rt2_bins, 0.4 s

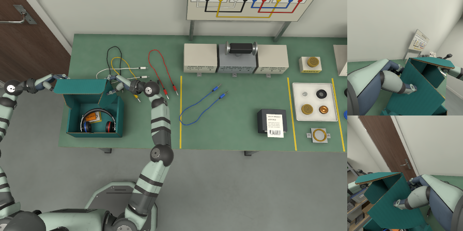R 636 -91 241, -40 88 -26, 91 42 -1, 43, tips 12 18 107, 17 70 107, 3 77 105, -11 84 102. L 637 96 242, -41 -87 -26, -90 43 -1, 43, tips 12 -17 107, 17 -69 108, 3 -77 106, -10 -84 102. Base. Camera 229 -389 1260, 27 1 -96, 1 -100 0

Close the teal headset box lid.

0 127 128 128 128 128 129 0 128 93 124 129 144 126 128 134 128 128 130 128 128 128 128 128 128 128 144 128 139 127 128 125 126 128 131 127 128 132 128 128 128 128
